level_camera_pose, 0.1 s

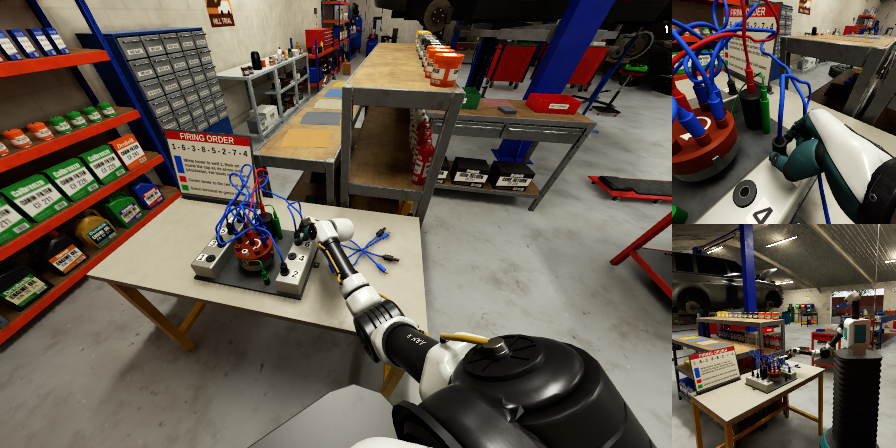R -139 623 611, -60 80 0, -20 -15 97, 5, tips 24 35 123, 15 64 125, 6 45 63, -10 43 56, -22 42 51. Base. Head -30 42. Camera 725, 0 67 74, 100 0 0
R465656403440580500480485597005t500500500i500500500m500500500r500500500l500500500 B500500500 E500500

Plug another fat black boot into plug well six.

R465659402442581494473488596000t497538479i509456475r500499500
